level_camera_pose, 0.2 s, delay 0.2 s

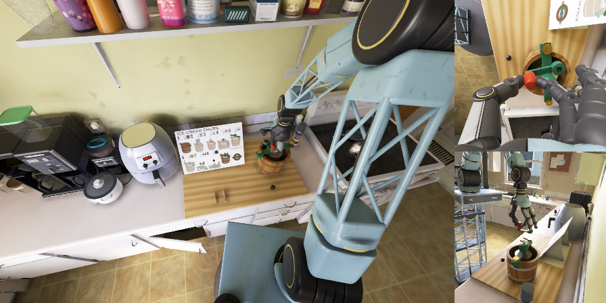R 251 711 571, 0 100 4, -13 -4 99, 19, tips 0 -22 175, 30 95 176, 0 20 177, -30 95 176. Camera 1027, 0 80 60, 100 0 0
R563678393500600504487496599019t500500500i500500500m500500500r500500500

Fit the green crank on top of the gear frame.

R576672404498600503428496570004t500517493m500472488
